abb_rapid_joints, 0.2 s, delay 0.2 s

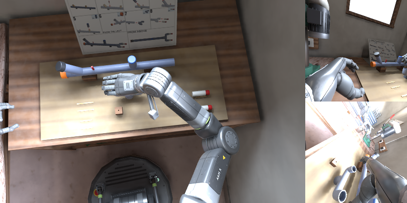R joints 52 38 -39 103 74 -77 -45, 501 -138 123, 29 -3 -96, 10 100 0, 96, tips 15 -36 107, 21 128 108, 4 130 109, -13 130 105, -30 122 87. L joints 4 65 -11 99 133 -29 -24, 480 308 110, 21 -79 -57, -94 -1 -33, 57, tips 15 -11 124, 24 -83 126, 7 -83 125, -10 -40 66, -21 -39 59. Torso joints 278. Base. Camera 247 -180 1019, 20 -5 -98, -19 -98 1
T_ROB_R: MoveAbsJ [51.6,38.3,-39.0,102.8,74.2,-77.3,-45.4], vmax, fine, tool0;
T_ROB_R: g_MoveTo 96.0;
T_ROB_R: Set_thumb [14.9,-35.6,107.4];
T_ROB_R: Set_index [21.1,128.4,108.1];
T_ROB_R: Set_middle [3.8,129.8,109.2];
T_ROB_R: Set_ring [-12.7,130.0,105.0];
T_ROB_R: Set_little [-29.9,122.3,86.7];
T_ROB_L: MoveAbsJ [3.9,65.1,-11.4,98.7,132.9,-28.7,-23.6], vmax, fine, tool0;
T_ROB_L: g_MoveTo 57.4;
T_ROB_L: Set_thumb [14.9,-10.6,124.4];
T_ROB_L: Set_index [24.3,-82.8,125.9];
T_ROB_L: Set_middle [6.6,-83.1,125.1];
T_ROB_L: Set_ring [-9.8,-39.8,66.0];
T_ROB_L: Set_little [-21.1,-39.5,59.2];
Set_torso [277.7];
Set_base [0.0,0.0,0.0];

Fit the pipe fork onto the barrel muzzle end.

T_ROB_R: MoveAbsJ [47.9,38.0,-40.2,101.5,72.4,-73.8,-48.3], vmax, fine, tool0;
T_ROB_R: Set_thumb [15.0,-35.6,107.4];
T_ROB_R: Set_middle [3.8,129.6,109.4];
T_ROB_R: Set_ring [-12.6,129.8,105.1];
T_ROB_R: Set_little [-30.7,124.5,84.4];
T_ROB_L: g_MoveTo 57.5;
T_ROB_L: Set_thumb [14.5,-10.7,124.4];
T_ROB_L: Set_index [24.3,-83.0,125.9];
T_ROB_L: Set_middle [6.7,-83.2,125.1];
T_ROB_L: Set_ring [-9.9,-39.7,65.9];
T_ROB_L: Set_little [-20.8,-39.5,59.3];
